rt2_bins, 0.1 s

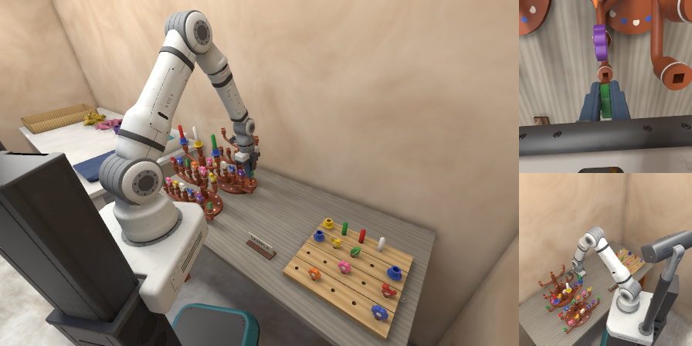R 487 -178 122, 1 -1 -100, 89 -46 1, 11. Base. Camera -350 -426 667, 82 20 -53, 19 -98 -8

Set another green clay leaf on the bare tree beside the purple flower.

0 128 128 123 128 128 128 254 128 128 128
